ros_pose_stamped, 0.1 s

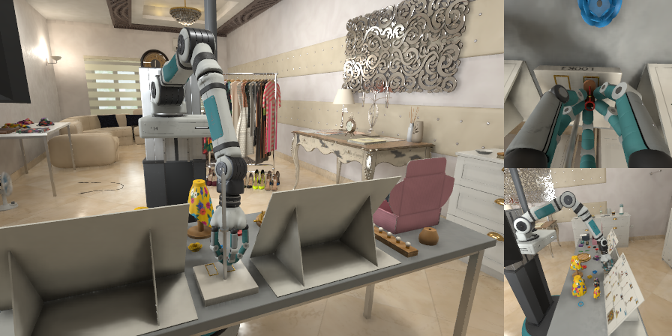R 617 190 50, 17 -7 -98, 67 74 7, 18, tips 0 -16 146, 22 -3 146, 11 14 146, -10 14 145, -11 -4 146. Base. Camera 1347 130 493, -96 17 -24, 17 99 1
pose: {position: {x: 0.6173, y: 0.1899, z: 0.0496}, orientation: {x: 0.360, y: 0.928, z: 0.000, w: 0.094}}
gripper: {position: 0.0180}
thumb: {thumb_x: 0.0000, thumb_y: -0.0160, thumb_z: 0.1465}
index: {index_x: 0.0224, index_y: -0.0034, index_z: 0.1458}
middle: {middle_x: 0.0110, middle_y: 0.0135, middle_z: 0.1461}
ring: {ring_x: -0.0105, ring_y: 0.0141, ring_z: 0.1455}
little: {little_x: -0.0110, little_y: -0.0042, little_z: 0.1457}
base: {forward: 0.0000, left: 0.0000, turn_left: 0.000}

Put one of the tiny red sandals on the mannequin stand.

pose: {position: {x: 0.6202, y: 0.1901, z: 0.0482}, orientation: {x: 0.360, y: 0.928, z: 0.001, w: 0.095}}
gripper: {position: 0.0033}
thumb: {thumb_x: 0.0000, thumb_y: -0.0081, thumb_z: 0.1425}
index: {index_x: 0.0134, index_y: -0.0096, index_z: 0.1428}
middle: {middle_x: 0.0013, middle_y: 0.0083, middle_z: 0.1411}
ring: {ring_x: -0.0063, ring_y: 0.0095, ring_z: 0.1429}
little: {little_x: -0.0059, little_y: 0.0024, little_z: 0.1417}
